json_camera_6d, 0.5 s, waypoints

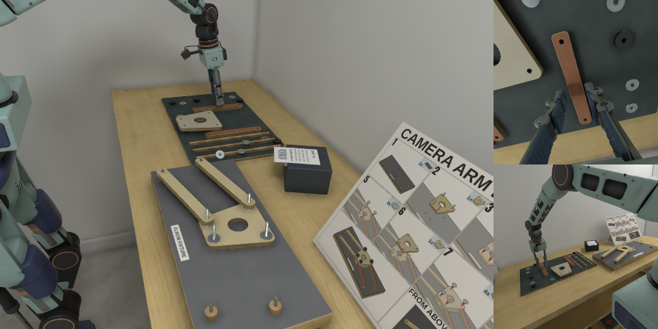R -104 -240 1275, 10 81 58, -36 -51 78, 33. Base. Camera 541, 5 -84 -53
{"arm": {"position": [-0.104, -0.240, 1.275], "rotation": [-0.927, 0.290, -0.237, -0.359, -0.514, 0.779], "gripper": 0.033}, "base": [0.000, 0.000, 0.000]}

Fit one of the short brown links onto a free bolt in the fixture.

{"arm": {"position": [-0.105, -0.220, 1.289], "rotation": [-0.928, 0.291, -0.233, -0.358, -0.516, 0.778], "gripper": 0.033}, "base": [0.000, 0.000, 0.000]}
